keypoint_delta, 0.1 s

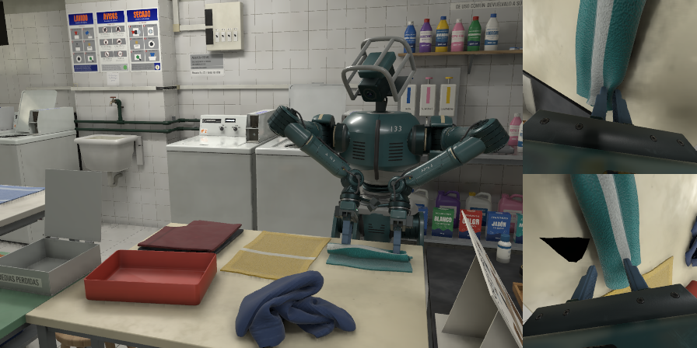R 264 536 1390, -16 88 -45, -28 -48 -83, 48. L 411 550 1339, -14 88 -45, 26 47 84, 11. Base. Camera 1397, 0 22 98, 100 2 0

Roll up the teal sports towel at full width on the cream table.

R500509499500500500500500500 L500503499500497498503503507 B500500500
